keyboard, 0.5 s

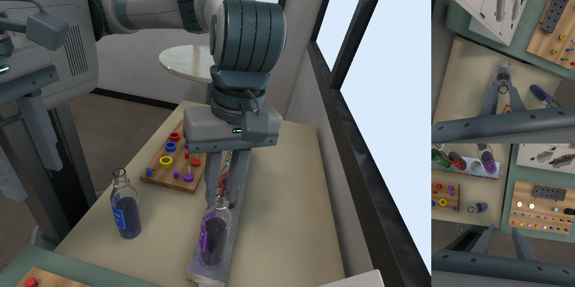R -228 250 238, 0 100 0, -24 0 -97, 50. L 38 314 281, 0 100 0, -96 0 -28, 26. Base. Camera 559, 6 59 81, 100 -9 0

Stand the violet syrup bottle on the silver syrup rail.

R> d47 f45 w97 e7 L> f37 w1 x26
